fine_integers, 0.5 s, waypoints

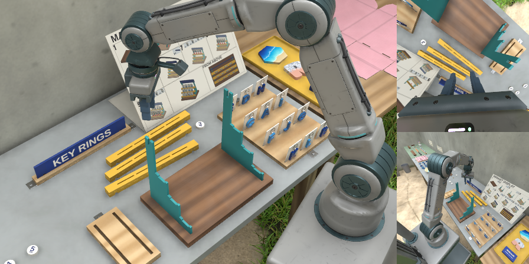R 566 100 1031, -1 0 -100, -39 92 0, 34. Base. Camera -35 821 1895, 38 -59 -71, -84 -54 0
56601,10031,103059,6266,-30705,-14,3378,0,0,0

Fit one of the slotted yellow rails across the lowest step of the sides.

57017,9599,91883,14822,-27646,-17,3378,1,0,1
